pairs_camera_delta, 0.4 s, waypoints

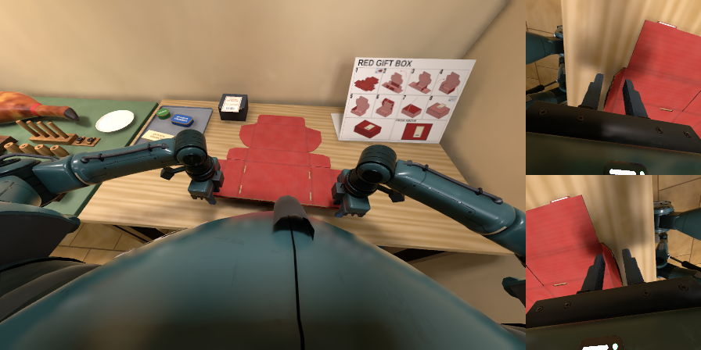R 224 98 520, 0 57 82, -11 82 -57, 29. L -152 63 544, 0 58 82, 10 -81 57, 32. Base. Head 7 55. Camera 533, 0 -58 -81

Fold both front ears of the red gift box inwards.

R: grip=-29 | L: position x=+0 y=+0 z=+0 grip=-32 | base forward=+0 left=+0 turn_left=+0.0
